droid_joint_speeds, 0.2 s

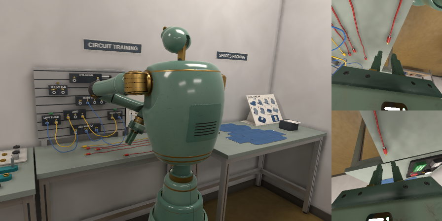R joints 99 27 -137 136 -144 104 -8, 258 -252 80, 1 -51 -86, 100 0 1, 26. L joints 87 23 -121 131 -149 122 -18, 258 193 83, 0 50 -87, -100 0 0, 26. Torso joints 353. Base. Camera -888 647 523, 84 -51 -20, -51 -86 5

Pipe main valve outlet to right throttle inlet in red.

[-0.14, -0.04, -0.07, -0.14, -0.10, -0.07, 0.03, 0.77, -0.11, -0.03, -0.08, -0.14, -0.08, -0.10, 0.02, 0.77, 0.000, 0.000, 0.000, 0.00]
